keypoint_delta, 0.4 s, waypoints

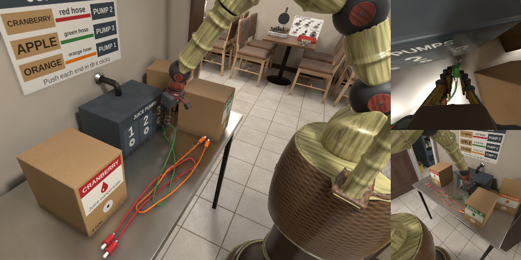R -75 596 893, -17 96 24, 60 -9 80, 19. Base. Camera 686, 5 58 81, 100 -9 0

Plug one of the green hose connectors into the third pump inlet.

R498514525529501515498500489 B500500500
